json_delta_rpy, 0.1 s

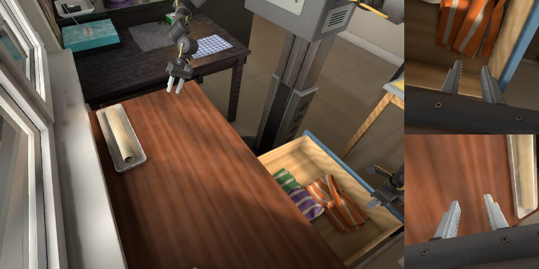R 475 -202 941, 51 15 -85, 86 -3 51, 39. L 73 618 813, 0 1 -100, -100 6 0, 30. Camera 783 602 1606, -32 -57 -76, -86 51 -1

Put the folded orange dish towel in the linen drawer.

{"left": {"position": {"x": 1.8, "y": -0.9, "z": -5.1}, "rotation": {"roll": 0.0, "pitch": 0.0, "yaw": -1.0}}}
